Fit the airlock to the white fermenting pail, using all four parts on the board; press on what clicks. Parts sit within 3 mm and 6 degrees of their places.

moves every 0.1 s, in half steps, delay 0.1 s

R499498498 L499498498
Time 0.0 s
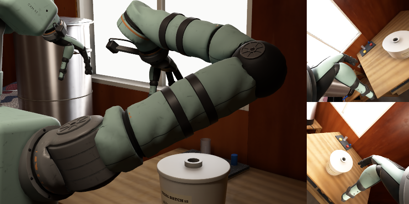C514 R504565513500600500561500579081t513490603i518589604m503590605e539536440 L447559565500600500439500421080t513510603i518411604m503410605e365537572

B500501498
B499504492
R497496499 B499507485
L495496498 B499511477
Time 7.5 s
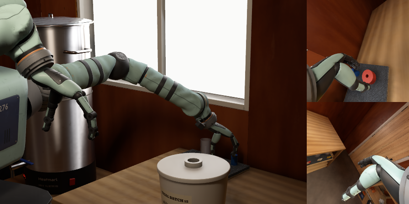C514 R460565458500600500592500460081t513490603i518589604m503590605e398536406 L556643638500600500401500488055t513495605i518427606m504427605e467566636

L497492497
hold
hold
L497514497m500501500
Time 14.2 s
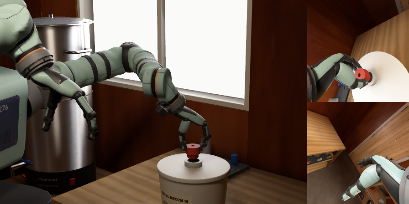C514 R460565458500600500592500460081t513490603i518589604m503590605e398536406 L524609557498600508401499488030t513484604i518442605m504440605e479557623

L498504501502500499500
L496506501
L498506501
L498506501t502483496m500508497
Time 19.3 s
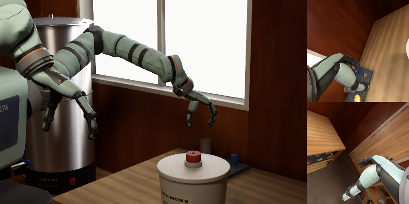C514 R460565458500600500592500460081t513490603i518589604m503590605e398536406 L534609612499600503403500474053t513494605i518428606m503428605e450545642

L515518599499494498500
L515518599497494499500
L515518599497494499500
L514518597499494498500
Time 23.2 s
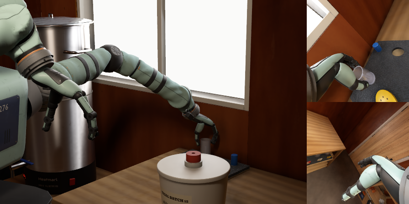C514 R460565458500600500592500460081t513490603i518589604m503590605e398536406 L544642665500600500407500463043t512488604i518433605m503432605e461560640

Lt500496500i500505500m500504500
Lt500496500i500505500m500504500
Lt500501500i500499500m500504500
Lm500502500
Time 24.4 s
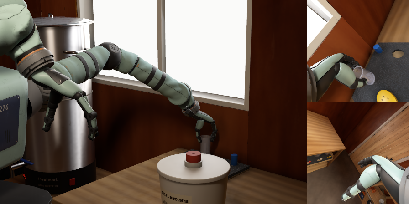C514 R460565458500600500592500460081t513490603i518589604m503590605e398536406 L544638664500600500407500463031t512482604i518439605m503438605e459558641

L484436427t501483496i500511498m501506499
L481440413t502481495i500512497m501506498
L480448405
L482452402
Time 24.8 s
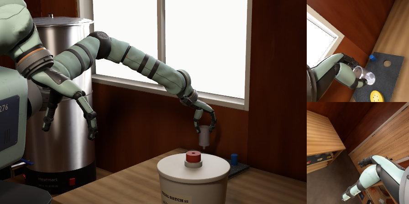C514 R460565458500600500592500460081t513490603i518589604m503590605e398536406 L541625650501600500407501463031t512482604i518439605m503438605e452549643

L481452401
L479452401
L481452401
L481452401
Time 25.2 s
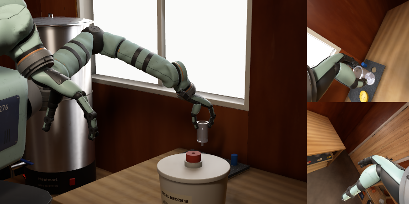C514 R460565458500600500592500460081t513490603i518589604m503590605e398536406 L537615628501600500407501463031t512482604i518439605m504438605e448546643

L479452401
L479452401
L481452401
L481452401
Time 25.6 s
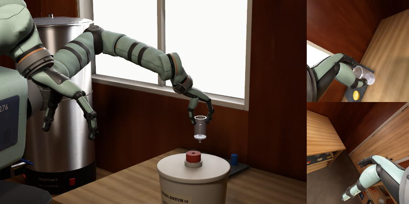C514 R460565458500600500592500460081t513490603i518589604m503590605e398536406 L533604607501600500407501463031t512482604i518439605m504438605e451546642

L479452401
L480452403
L482452402e562506459
L481458401
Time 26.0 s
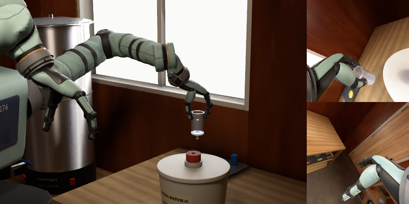C514 R460565458500600500592500460081t513490603i518589604m503590605e398536406 L529594585500600500407500463031t512482604i518439605m504438605e461549637

L479462401
L481482413
L485504429
L489518451
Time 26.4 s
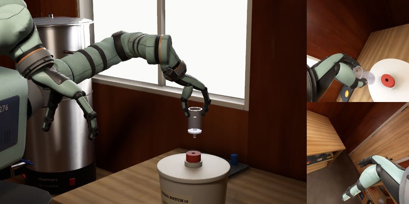C514 R460565458500600500592500460081t513490603i518589604m503590605e398536406 L526588566500600500407500463031t512482604i518439605m504438605e474549625

L493524475
L495518491
L496506499
hold
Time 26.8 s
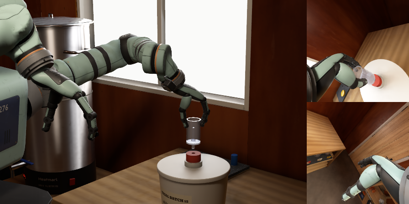C514 R460565458500600500592500460081t513490603i518589604m503590605e398536406 L524592557500600500407500463031t512482604i518439605m504438605e479550620

L498496501
hold
hold
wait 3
L496504501499500498500
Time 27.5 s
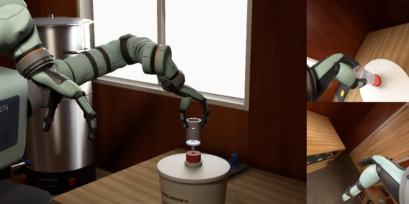C514 R460565458500600500592500460081t513490603i518589604m503590605e398536406 L524593557500600500407500463031t512482604i518439605m504438605e479551620

L496508499
L497508499499500498500
L497506499
L497502499
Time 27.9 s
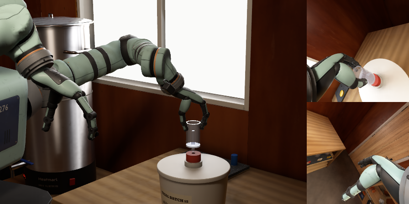C514 R460565458500600500592500460081t513490603i518589604m503590605e398536406 L524595557501600499407501463031t512482604i518439605m504438605e479551621

L498502501
L496502501
L496502499
Lt503482495i499512497
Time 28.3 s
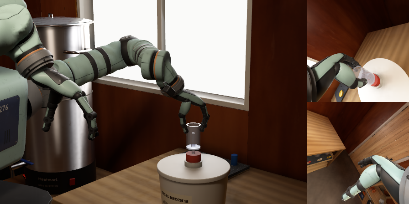C514 R460565458500600500592500460081t513490603i518589604m503590605e398536406 L524596557501600499407501463031t512482604i518439605m504438605e479552621

hold
L498498501
hold
Lt502478494i499515496m500507498
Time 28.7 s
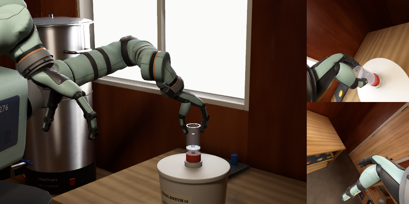C514 R460565458500600500592500460081t513490603i518589604m503590605e398536406 L524597557501600499407501463031t514482604i518439605m504438605e479552621

L497502499t503467488i499522493m500511497
L497508499t503466487i499523492
L498512501t503465486i499524492m500513496
L498512501
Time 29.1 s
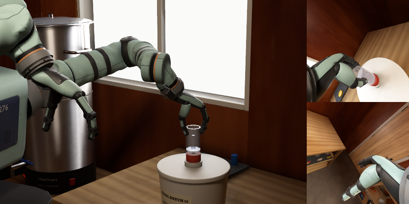C514 R460565458500600500592500460081t513490603i518589604m503590605e398536406 L524598557501600499407501463030t514481604i517439605m503439605e479553621

L496510501
L496512501
L498514501
L498516501
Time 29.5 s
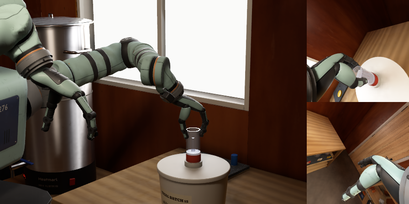C514 R460565458500600500592500460081t513490603i518589604m503590605e398536406 L524600557502600499407502463029t514481604i516439605m502439605e479553621

hold
hold
L496504501
L496496501
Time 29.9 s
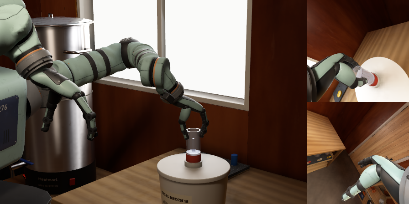C514 R460565458500600500592500460081t513490603i518589604m503590605e398536406 L524600557502600499407502463029t514481604i516439605m502439604e480554621

L496490501
L496486501
L496486501
hold
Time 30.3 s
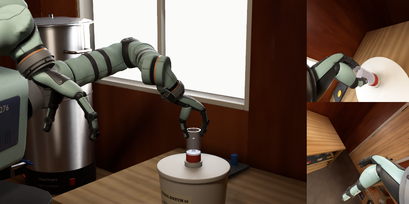C514 R461565458500600500592500460081t513490603i518589604m503590605e398536406 L524599557501600499407500463030t514481604i516439605m502439605e479553621

hold
L496492499t502472491i501518495m501509498
L496496499t500490498i501506499m501503499
Lt500501500i500499500m500499500
Lt500501500i499499500
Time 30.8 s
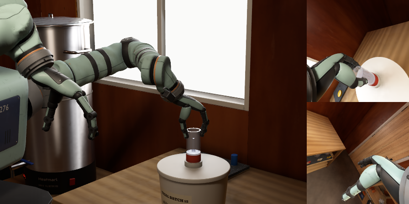C514 R460565458500600500592500460081t513490603i518589604m503590605e398536406 L524599557501600499407501463031t514482605i517438605m502438605e479553621

Lt500502500i499499500m500499500
Lt500502500i499499500m500498500
Lt500506500i500495500m500495500
Lt499511500i501488500m500489500
Lt499509500i501490500m501492500
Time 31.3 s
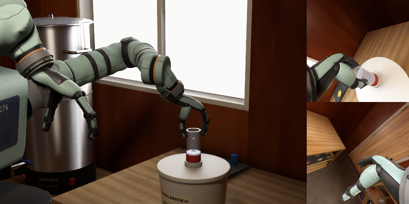C514 R460565458500600500592500460081t513490603i518589604m503590605e398536406 L524599557501600499407501463038t514486605i516435605m502435606e479553621

L498498501t499505500i501496500m501497500
Lt500501500i501501500
L498486501i501502500
L499470503
